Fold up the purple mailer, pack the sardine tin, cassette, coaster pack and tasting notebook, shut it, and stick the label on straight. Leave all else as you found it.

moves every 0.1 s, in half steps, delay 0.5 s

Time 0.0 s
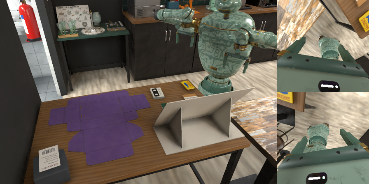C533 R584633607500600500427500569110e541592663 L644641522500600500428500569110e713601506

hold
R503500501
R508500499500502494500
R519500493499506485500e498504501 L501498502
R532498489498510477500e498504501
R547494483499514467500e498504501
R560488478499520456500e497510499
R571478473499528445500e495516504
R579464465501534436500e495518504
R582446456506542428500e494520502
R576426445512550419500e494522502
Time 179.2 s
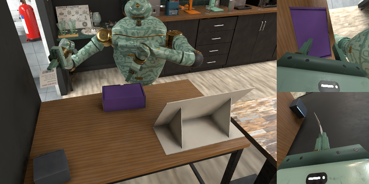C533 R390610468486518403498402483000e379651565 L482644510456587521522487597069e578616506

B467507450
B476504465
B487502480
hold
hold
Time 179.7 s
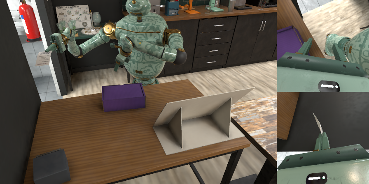C533 R366610525462517409493402484000e379651621 L466644542463587531545487588069e557616514

hold
hold
hold
hold
R541512490500498500500
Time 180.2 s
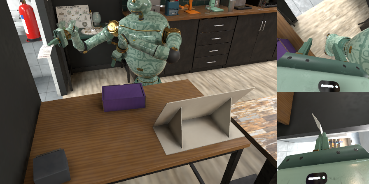C533 R361610546454518413492402484000e384651646 L462644554466587535553487584069e548616519

R581524477501496502500
R602530470501496502500
R602530470501496502500e534540454
R601530473499494503500e540542452
R603532472501494502500
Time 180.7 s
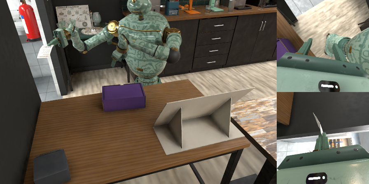C533 R361610546454518413492402484000e384651645 L462644553466587535553487584069e548616519

R602532470501494502500
R600530471501494502500 L502498495500498500488
R601530473501494502500 L511498460495488493500
R601530473501494502500 L519498423491476486484
R600532471501494502500 L525498404490470484500
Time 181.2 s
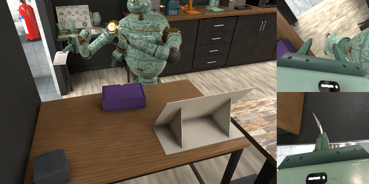C533 R387619538458517411495401484000e391660636 L462644553466587535553487584069e548616519

R600532471501496502500 L526498401490468484489
R601532473499496503500 L526498400490468483500
R601532473499494503500 L526496400488470483488
R599532473501494502500 L526496401488470483500
R601532473501494502500 L526496401488468483489
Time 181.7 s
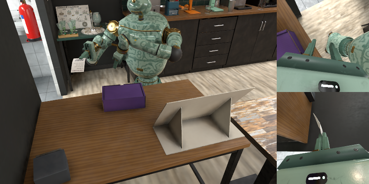C533 R414627530462517409497401483000e404668623 L464643543468591528542488590046e551613518

R601530473501494502500 L526496401490468483500
R599530473501494502500 L527496403490468483488
R599532473500494500500e553500475 L527496403488470483500
R601532473500494500500e551496476 L525496410488472483500
R599530473501494502500e554496474 L516496443492482490500
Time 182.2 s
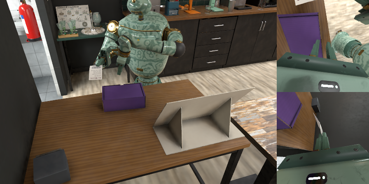C533 R440636523465516408499401483000e420674614 L471643516476596511514492599012e554606518

R593528475501494502500e553496477 L505498479
R560518485 L501500497497498499500
hold
R501500502500498500500
hold
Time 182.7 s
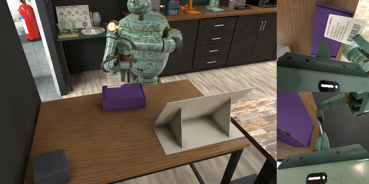C533 R466644515469516406501402483000e436676607 L478642492489599498486500599000e550601520

hold
R499518498
R499534496500498500500 L499504503
R498542494 L499530504
R499540496 L501558508
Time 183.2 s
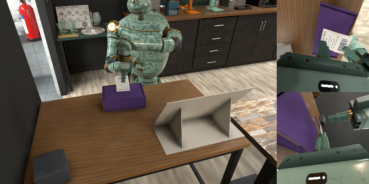C533 R476647512471516406502402483000e444675603 L478642491490599497485502599000e549600520

R501534502 L503572509
R499526509 L503570509
R497522510 L501556508
R499520509 L500540506
L501524504
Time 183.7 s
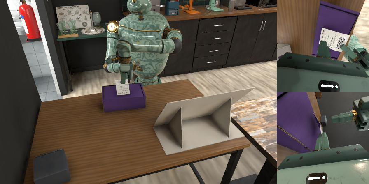C533 R476654511472516405503402483000e441676605 L478646491490599497485502599000e549602520

L501516502
L501512502500502500500
L501512502
hold
R501500502
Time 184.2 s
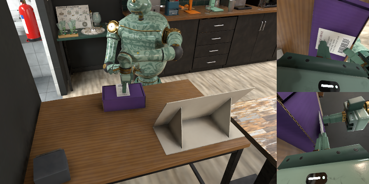C533 R476661513472516405503402483000e440678609 L478661493490599497485502599000e551611518

hold
hold
R500496500500500500510 L500506500
R500494500
R500492500
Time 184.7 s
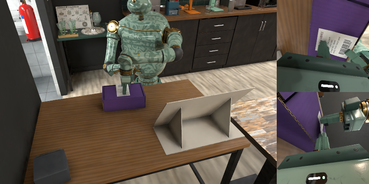C533 R476661513472516405503402483000e440678609 L478663493490599497486502599000e552613518

R501494502
R503496516
R509498531
R512498538e500512519
R509498537
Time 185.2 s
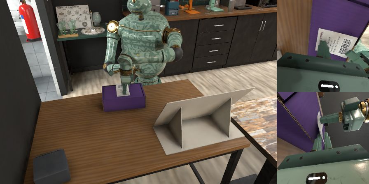C533 R476661513472516405503402483010e440678609 L478663493490599497486502599000e552613518

R500494536
R487486536
R459472534
R440466528
R455474516
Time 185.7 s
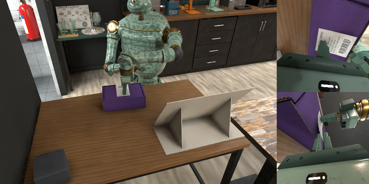C533 R477660519473516405503402483010e440680611 L478663493490599497486502599000e552613518

R483490506
hold
hold
hold
L494498500
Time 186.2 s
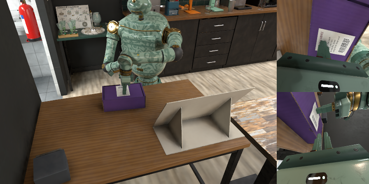C533 R469654528473516405503402483010e436682617 L478663493490599497486502599000e552613518

L488492502
L486492515
L491498529
L497510522
L500514511
L500500506
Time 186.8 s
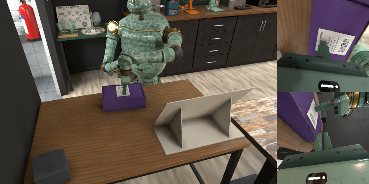C533 R468654528472516405503402483010e434682618 L478663493491600497486502599000e551613518

L498492511
L495492523
L496498531
L498508524
L499512509
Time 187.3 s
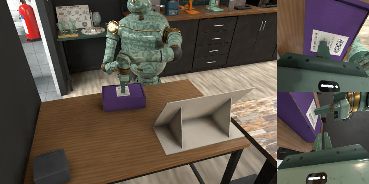C533 R468654528472516405503402483010e434682618 L476663496490599497485502599000e551612518

L499500504
L499490509
L497490522
L496498531
L497510522
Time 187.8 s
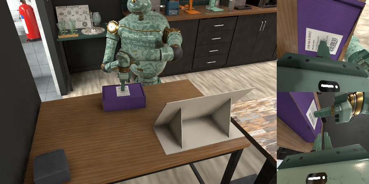C533 R468654528472516405503402483010e434682618 L475663502490599497486502599000e551612518

L499514509
L500500506
L500490513
L497490522
L496498529
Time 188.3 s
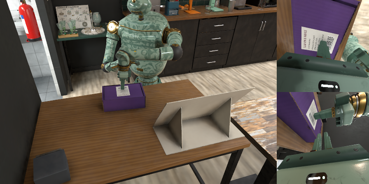C533 R468654528472516405503402483010e434682618 L475663506490599497486502599000e551611518

L495510523
L500516511
L501510504501500502500
L501508502
hold
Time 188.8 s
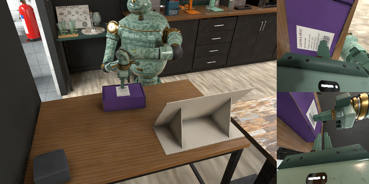C533 R468654528472516405503402483010e434682618 L474663509490599497486502599000e551610518

hold
R501482510500500500526 L501494502
R505466520500500500540e510500492 L501478502500500500524
R506458523500500500540 L501452497500500500500
R508458523500500500540 L502434493500500500540
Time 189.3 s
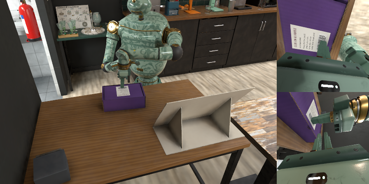C533 R468654528472516405503402483010e434682618 L474664512489599497486502599000e551611518

R506460523500500500534 L500422489500500500534
R506462523 L500416489500500500540
R505476515 L500414489500500500534
R502490506 L501418491
L502448493
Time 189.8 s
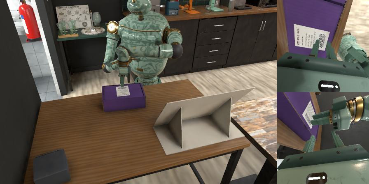C533 R469647531473516405503402482068e436682617 L474658511490599497486502599038e551608518

L501480497
hold
hold
hold
hold
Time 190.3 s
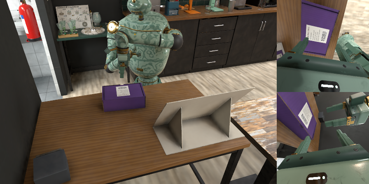C533 R470641535473516405503402482088e441682615 L474637509489599497486502599092e550596520

hold
L499500503
hold
hold
hold
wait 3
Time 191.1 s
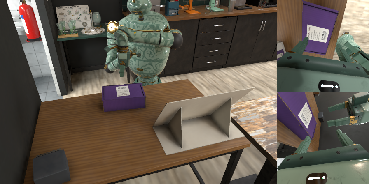C533 R470641535473516405503402482088e441682615 L474636509490599497486502599092e550595521

hold
hold
hold
hold
hold
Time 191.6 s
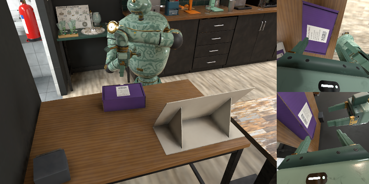C533 R470641535473516405503402482088e441682615 L474636509490599497486502599092e550595521

hold
hold
hold
hold
hold
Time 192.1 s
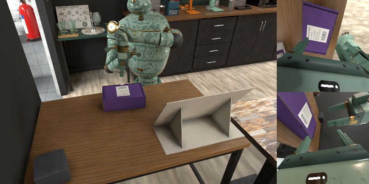C533 R470641535473516405503402482088e441682615 L474636509490599497486502599092e550595521

done
